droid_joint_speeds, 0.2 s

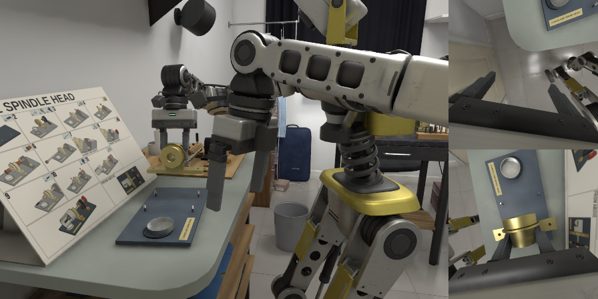R joints 70 25 -62 96 -103 96 -12, 462 -42 992, 6 25 -97, 98 -22 0, 44. L joints 83 81 -70 128 -89 95 3, 353 320 1030, 15 0 -99, -68 -73 -10, 110. Torso joints 428. Base. Camera 427 793 1229, -11 -96 -26, -99 12 -2

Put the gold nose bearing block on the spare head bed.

[0.03, -0.69, -0.28, -0.68, -0.28, -0.26, -0.01, 0.69, 0.00, 0.00, 0.00, 0.00, 0.00, 0.00, 0.00, 0.00, 0.000, 0.000, 0.000, 0.00]
